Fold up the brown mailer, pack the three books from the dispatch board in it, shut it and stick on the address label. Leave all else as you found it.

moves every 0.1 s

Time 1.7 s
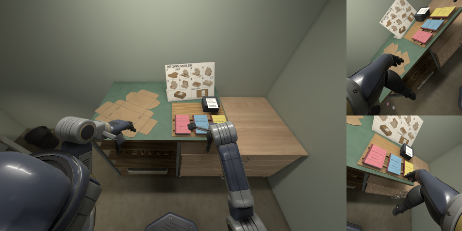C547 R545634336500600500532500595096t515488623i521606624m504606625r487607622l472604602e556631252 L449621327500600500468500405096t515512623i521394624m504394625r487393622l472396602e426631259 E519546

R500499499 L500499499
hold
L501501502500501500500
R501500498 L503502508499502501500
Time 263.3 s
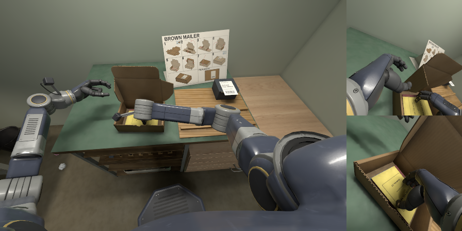C555 R461639346497600504466495594057t515511624i521583625m504583625r488584621l472586609e550601318 L421609364593535515516500401042t515482625i524425626m506425625r490460566l479461560e394605256 E486554

L490499475500504504500
Rt501501501 L489497465501505509500
L495496467501506514500
R502503499e502499501 L501495472501507517500e487491482
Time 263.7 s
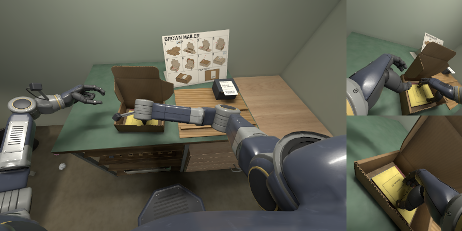C555 R461639346498600504466496594056t515512624i521583625m504583625r488584621l472586609e550601319 L418608351587549509508503400042t515482625i524425626m506425625r490460566l479461560e391605248 E486554

R503481500t502501502e500490507 L503495475501507518500
R507461499503501502500e503487508 L507496477501507518500
R516454494502502504500t499499500e509489505 L512497480502506517500
R529463487500504506500e523499498 L518500485503506517500
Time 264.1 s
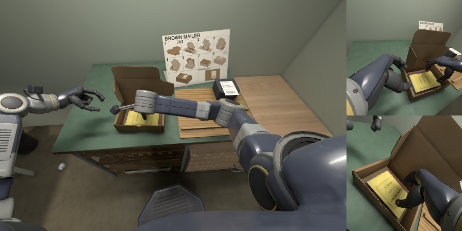C555 R466624344494600506469493595057t516511625i521583625m504583625r488584621l472586609e552597320 L421608340572570503498506400042t515482625i524425626m506425625r490460566l479461560e387601240 E486554

R543476483499506510500e539511488 L523502492503507518500
R550484481498507512500e548519478 L527505497503507518500
R552487481498508512500e549521470 L529507499503507517500
R547488485498508512500e545521465 L528507499503507517500
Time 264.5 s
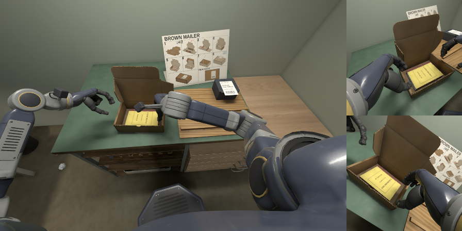C555 R486617336477597505481490598057t515510625i521583625m504583625r488584621l472586609e571604312 L431611339550586500485508401042t515482625i524425626m506425625r490460566l479461560e384598242 E486554

R540491493498509513500e538521461 L528507499504507517500
R532493502499510514500e530520459 L528507499504506517500
R525495509500510515500e522519460 L529508499504506517500
R521496513500511515500e515519461 L528511500503506517500
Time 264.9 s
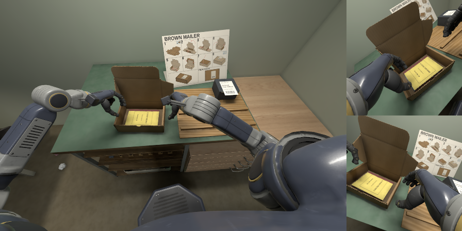C555 R498613338457590509498489599057t515510625i521583625m504583625r488584621l472586609e584612294 L442615339526596501473508404042t515482625i524425626m506425625r490460566l479461560e383593249 E486554

R521496514500511515500e509518460 L527517502503506516500
R521496513501511516500e504517459 L526527506503504513500
R521496513501511516500e500517460 L526538510503503510500
R520496513501512515500e495515463 L523542512503502508500
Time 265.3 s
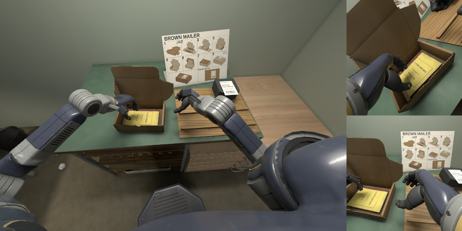C555 R506611345439577519518490598057t515510625i521583625m504583625r488584621l472586609e587620276 L452628343508600504466506406042t515482625i524425626m506425625r490460566l479461560e387593258 E486554

R520496513500512515500 L519540511503501507500
R520496513500511516500 L513533507502500505500
R519497513501511516500 L506524502
R517497514502512515500 L500515499501500500500
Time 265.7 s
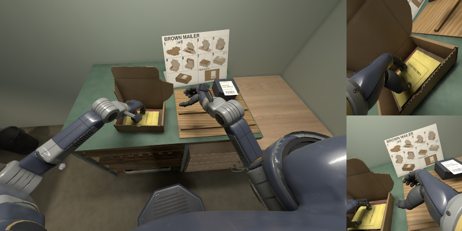C555 R514609352427561531536496593057t515510625i521583625m504583625r487584621l472586609e581626262 L457639347502600506465507407042t514482624i524425626m506425625r490460566l479461560e392598263 E486554

R513498517502513513500
R508500523502514511500 Lt502500500
R502501528504515509500 L499513501
R499502529505517507500e472509505 L499513500
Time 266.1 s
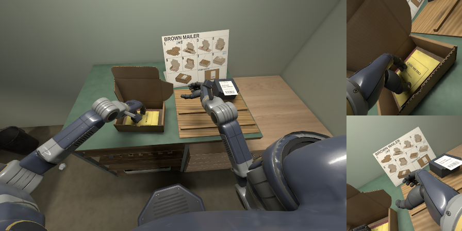C555 R517608362426548547553499585057t515510625i521583625m504583625r488584621l472586609e569631259 L457639347502600506465506407042t514482624i524425626m506425625r490460566l479461560e392598263 E486554

R497502529505518507500e483504513 Lt502500501
R496502530505518507500
R496502531505518506500
R496500525505514505500 Lt503500502
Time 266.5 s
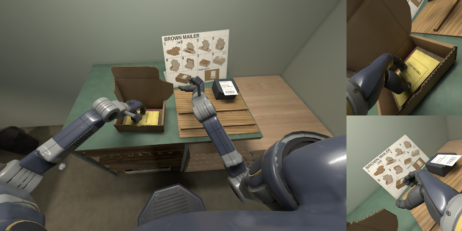C555 R516608377439536570575500566057t515510625i521583625m504583625r488584621l472586609e565631267 L457639347502600505465506407042t514482623i524425626m506425625r490460566l479461560e392598264 E486554

hold
R500499503 Lt503499502
hold
hold
hold
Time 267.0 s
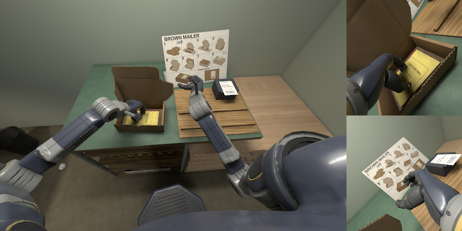C555 R516608379440534573577500563057t515510625i521583625m504583625r488584621l472586609e565631270 L457639347502600505465506407041t514482625i524425626m506425625r490460566l479461560e392598264 E486554

hold
R499501501
hold
R499500501
Lt503499500
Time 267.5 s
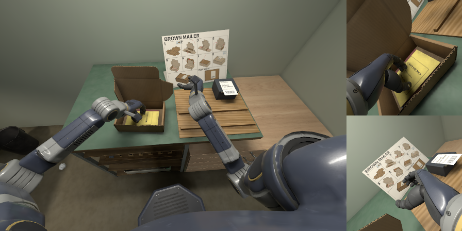C555 R515608379440534573577500563057t515510625i521583625m504583625r488584621l472586609e565631270 L457639347502600505465506407041t514481625i524425626m506425625r490460566l479461560e392598264 E486554

hold
R498500500
R490500499 Lt504499500
R481500496
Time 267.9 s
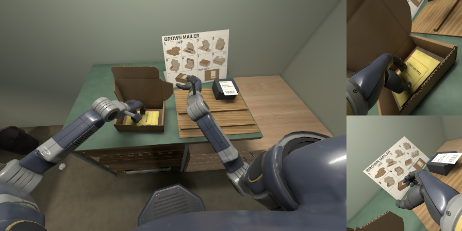C555 R514608378440534573577500564057t515510625i521583625m504583625r488584621l472586609e565630271 L457639347502600505465506407041t515481624i524425626m506425625r490460566l479461560e392598264 E486554

R482500485
R487500475500499500500e489506480
R486499474500497500500 Lt503499501
R480499479500494500500t500496500
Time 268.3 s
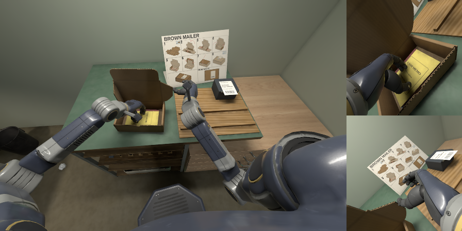C555 R506607369439534571576500565050t513518624i521583625m504583625r488584621l472586609e560632266 L456639347501600505465506407042t514482624i524425626m506425625r490460566l479461560e392598264 E486554

R475500486500489500500t502492500
R476501493500485500500t502490500
R479501500500483500500t502492500
R482501504500482500500t501494500e518495514 Lt504499502
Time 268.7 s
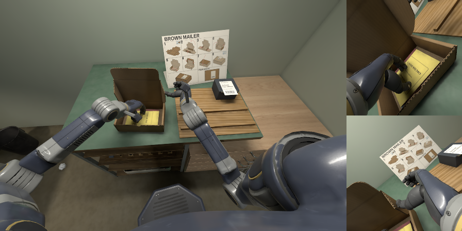C555 R497607366424534555559500581056t514512624i521583625m504583625r488584621l472586609e560632263 L457639347502600505465506407041t515481624i524425626m506425625r490460566l479461560e392598264 E486554

R484500506500482500500t501494500e526492522
R485501507500483500500t502494500e529488527
R484501507500483500500e531484530 Lt504500501
R484500508500483500500e532479533
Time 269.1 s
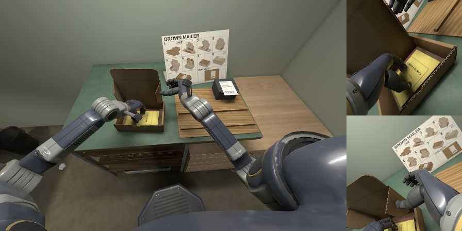C555 R490608368412534533536500593060t515508624i521583625m504583625r488584621l472586609e573627275 L457639347502600505465506407041t515481625i524425626m506425625r490460566l479461560e392598264 E486554

R484500508500483500500e532474536 Lt504500500
R486501508500485500500e529471534
R492501505499491500500t501500500e517481521
R497500502t501501500
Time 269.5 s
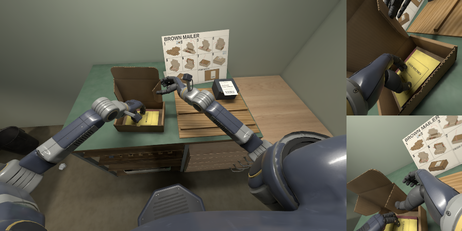C555 R485608370408535517518500598062t516506624i521583625m504583625r488584621l472586609e584617288 L456639347502600505465506407042t515482625i524425626m506425625r490460566l479461560e392598263 E486554

Rt501502500
Rt501503500
R498500500t500504500i500496500m500496500r500496500l500496500
R496499499500500500500t500506500i500495500m500495500r500495500l500495500
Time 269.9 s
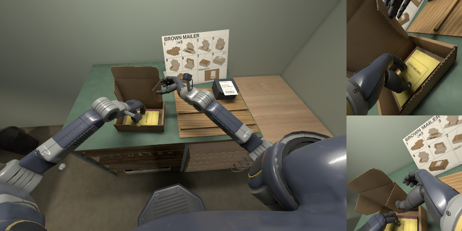C555 R485608370408535517518500598059t515508624i521582626m504582625r488583621l472585609e585616288 L457639347502600505465506407041t515481624i524425626m506425625r490460566l479461560e392598264 E486554

R494499499500499500500t500506500i500495500m500495500r500495500l500495500
R493499499t500505500i500495500m500495500r500495500l500496500
R493498499500499500500t501499500i500495500m500495500r500495500l500495500
R493498498i500495500m500495500r500495500l500495500
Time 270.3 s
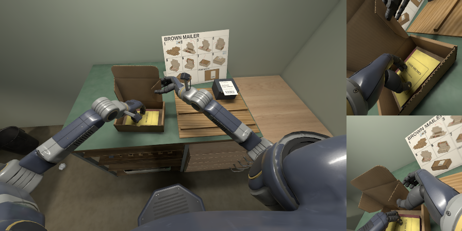C555 R482607369407535514515500599047t514513624i521574626m504575625r488575622l472577609e584616290 L457639347502600505465506407041t515481624i524425626m506425625r490460566l479461560e392598264 E486554

R493498499500499501500i500495500m500495500r500495500l500495500
R493498499500499501500i500495500m500495500r500495500l500495500
R494498499500499500500i500494500m500495500r500495500l500495500
R494499498500499500500i500494500m500495500r500495500l500495500
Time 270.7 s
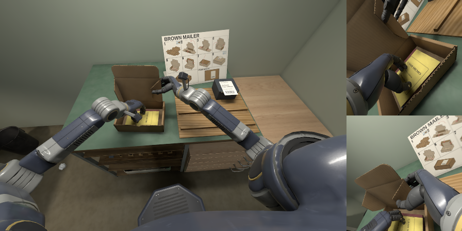C555 R480606368407534513514500599042t514511624i521568626m504568625r488569622l472571609e583616291 L457639347502600505465506407041t515481624i524425626m506425625r490460566l479461560e392598264 E486554

R493499498500499500500i500494500m500495500r500495500l500495500
R493499499500499500500i500494500m500495500r500495500l500495500 Lt504500500
R494499499500498500500i500494500m500495500r500495500l500495500
R493498498i500499500m500495500r500495500l500495500
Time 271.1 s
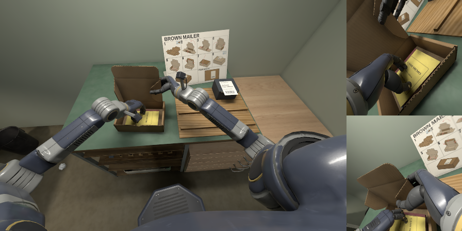C555 R477605367407534511511500599037t514510624i521562626m504563625r488564622l472565609e582615293 L457639347502600505465506407041t515482624i524425626m506425625r490460566l479461560e392598264 E486554

R493498498500499500500m500495500r500495500l500494500
R493498498500499500500t501506500i500497499m500499499r500493500l500493500
R494499498500499500500t501519498i500491497m500498498r500498499l501499500 Lt504499501
R496499498500499500500t502530495i500485495m500495497r500496498l501497499
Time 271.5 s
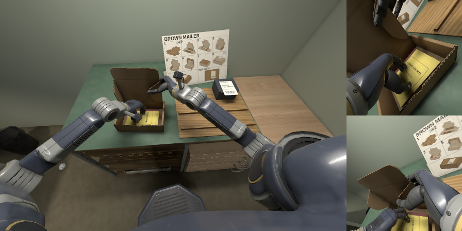C555 R475605366406534509510500600031t514513624i521558625m504560625r487559622l471560610e581615294 L457639347502600505465506407042t515482624i524425626m506425625r490460566l479461560e392598263 E486554

Rt503535492i499484494m500493497r501494498l501496499 Lt504499502
Rt502525493i499486494r501497499l501498499
Rt502518494i499481492m500492498r501497499l501498500 Lt503500502
Rt502518494r500497499 Lt503500501
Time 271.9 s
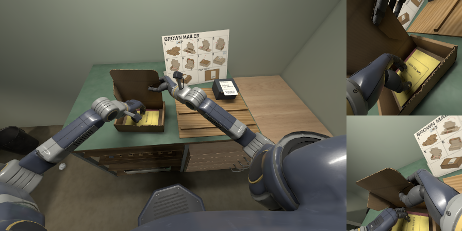C555 R474604366406534509509500600005t515532622i520551623m504554623r488556621l473558609e581615294 L457639347502600505465506407041t516481625i524425626m506425625r490460566l479461560e392598263 E486554

Rt502520493i499479492m501491498
Rt503523492i499479491m501490498l500498499
Rt503524491i499479491r500498499l500499500
Rt503526490i498479490m501490496r500498499
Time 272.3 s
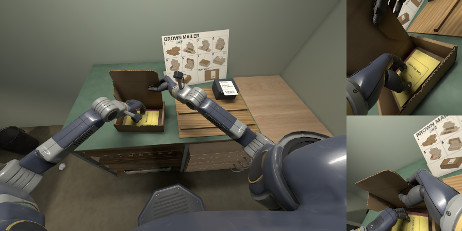C555 R475604366406534509509500600005t515530623i521548625m504551625r488554620l473556609e581615294 L457639347502600505465506407041t515481625i524425626m506425625r490460566l479461560e392598264 E486554

Lt503500500
hold
hold
L499490498t503504501i500496500m500496500
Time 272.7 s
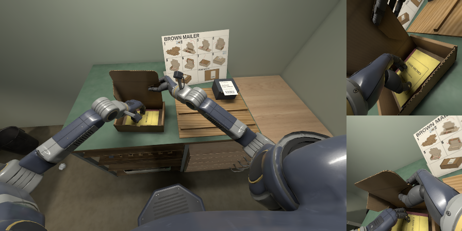C555 R475604366406534509509500600004t515529623i521548625m505550625r488554620l473556609e581615294 L457639347502600505465506407042t515482624i524425626m506425625r490460566l479461560e392598263 E486554

L498467498501498499500t503509501i500492500m500492500e493487504
L499448496504496499500t500508500e491481506
Re501497502 L501444489504494499500t498504499e493480507
Ri498481490r500500501l500499500 L502445486504492499500t497501499e495480508
